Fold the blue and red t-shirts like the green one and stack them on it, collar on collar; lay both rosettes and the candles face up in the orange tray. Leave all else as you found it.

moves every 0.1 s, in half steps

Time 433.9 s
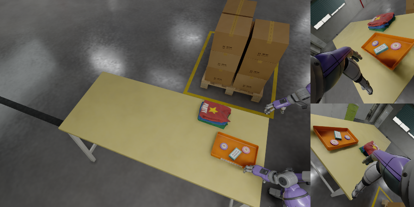C555 R698821450500600500400500503096t515490623i521601626m504605625r487605622e796768464 L634822337500600500574500432096t515510623i522397624m504396625r487396622e676791253

L524494437500498500500i500498500m500498500r501498500
L524494439500498500500r500499500
Rt500499500i500503499m500501500 L519496451t500501500i500499500m500498500r500499500
L514498465r500499500
L507500482
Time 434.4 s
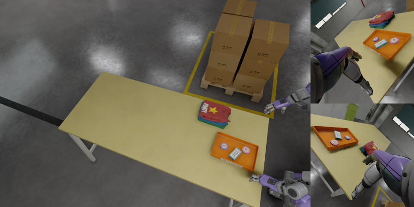C555 R699821450500600500400500503096t515488623i521606624m504606625r487607622e796768464 L639821325500600500574500433096t515512623i522394624m503394625r488393622e687782240

hold
hold
hold
hold
hold
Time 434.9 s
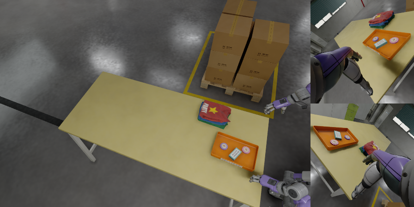C555 R698821450500600500400500503096t515488623i521606624m504606625r487607622e796768464 L639821324500600500574500433096t515512623i522394624m503394625r488393622e687781239

hold
hold
